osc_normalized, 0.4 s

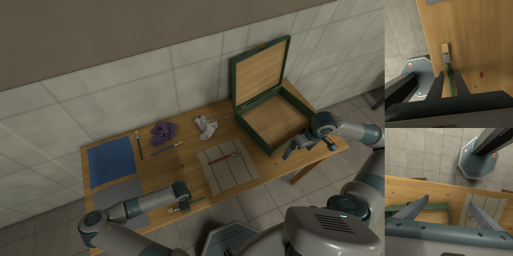R 371 -368 249, 0 0 -100, 0 100 0, 128. L 397 226 24, -1 0 -100, 100 -3 -1, 31. Base. Camera 139 231 1168, 52 -16 -84, -36 -93 -4

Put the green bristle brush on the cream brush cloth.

[0.000, 0.000, 0.000, 0.000, 0.000, 0.000, -1.00, -0.002, 0.001, -0.040, 0.000, 0.000, 0.000, 0.52, 0.000, 0.000, 0.000]
